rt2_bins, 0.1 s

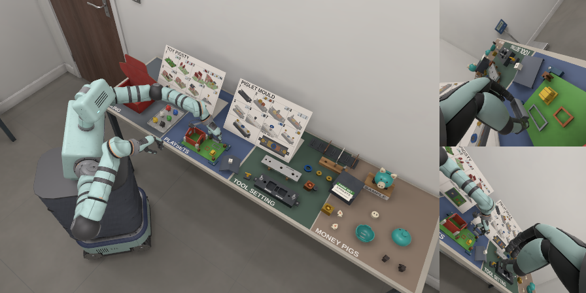R 401 -204 332, 42 5 -91, 77 51 38, 13, tips 12 26 105, 18 52 105, 3 53 105. L 691 11 70, 11 3 -99, -69 73 -6, 22, tips 13 -16 105, 13 -63 106, 5 -38 52. Base. Camera 490 -1040 1420, 12 59 -80, 98 -18 2

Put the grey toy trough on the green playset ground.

0 128 128 128 128 128 128 210 128 128 128 128 128 128 128 128 128 128 128 119 128 128 128 233 128 128 128 128 128 128 128 128 128 128 128 128
